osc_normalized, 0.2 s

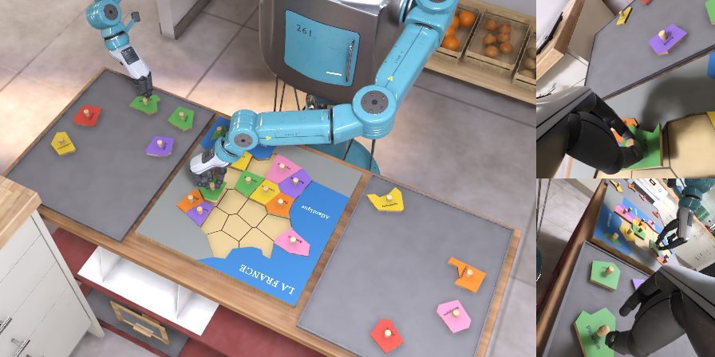R 367 -411 70, 0 0 -100, 42 91 0, 14, tips 15 26 125, 15 67 125, 7 44 74. L 547 -96 56, 1 12 -99, -48 87 10, 2, tips 16 -34 124, 16 -58 125, 7 -45 63. Base. Camera 1258 395 1281, -52 -25 -81, -45 90 1

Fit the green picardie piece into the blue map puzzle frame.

[0.001, -0.001, -0.006, 0.003, -0.002, -0.003, 0.71, 0.000, 0.000, 0.000, 0.000, 0.000, 0.000, 0.000, 0.000, 0.000, 0.000, 0.000, 0.000, 0.000, 0.000, -0.008, 1.00, 0.000, 0.000, 0.000, 0.000, 0.000, 0.000, 0.000, 0.000, 0.000, 0.000, 0.000, 0.000]
